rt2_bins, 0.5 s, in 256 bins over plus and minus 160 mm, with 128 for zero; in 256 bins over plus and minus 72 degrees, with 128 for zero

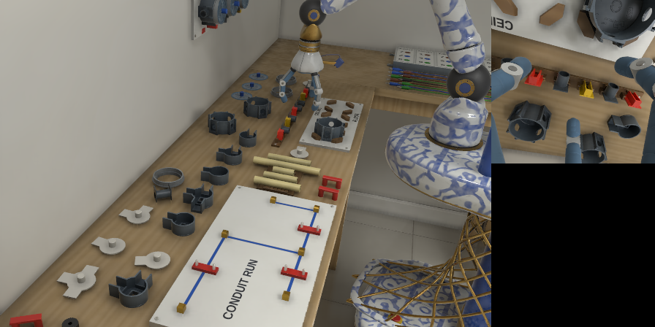R 471 152 96, 0 -1 -100, 0 100 -1, 95, tips 0 -56 146, 48 28 147, -48 28 147. Base. Camera -109 1453 655, 44 -75 -49, -85 -53 5

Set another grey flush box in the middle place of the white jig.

0 234 118 123 129 128 166 82 128 128 128 128 128 128 128 128 128 128 128 128
